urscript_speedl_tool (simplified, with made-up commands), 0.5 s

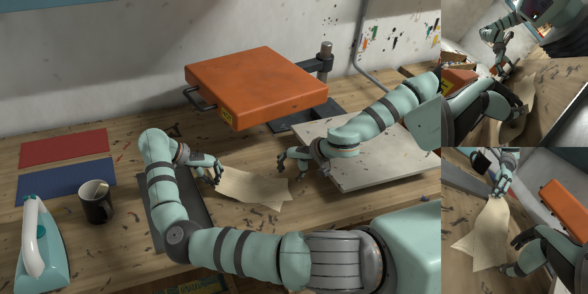R 186 765 866, -13 99 9, -79 -16 59, 40, tips 12 13 105, 18 65 105, 3 66 105. L -25 769 840, 30 95 5, -94 31 -17, 0, tips 13 -32 104, 18 -45 105, 3 -45 105. Camera 832, -1 61 79, 100 1 0

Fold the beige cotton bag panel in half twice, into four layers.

right: speedl(in_tool([-0.006, -0.004, 0.012, -0.15, 0.14, -0.62]), a=5)
right: rq_move(129)
right: set_thumb([0.000, 0.000, 0.000])
right: set_index([0.000, 0.000, 0.000])
right: set_middle([0.000, 0.000, 0.000])
left: speedl(in_tool([0.000, 0.000, 0.000, 0.00, 0.00, 0.00]), a=5)
left: rq_move(255)
left: set_thumb([0.000, 0.000, 0.000])
left: set_index([0.000, 0.000, 0.000])
left: set_middle([0.000, 0.000, 0.000])
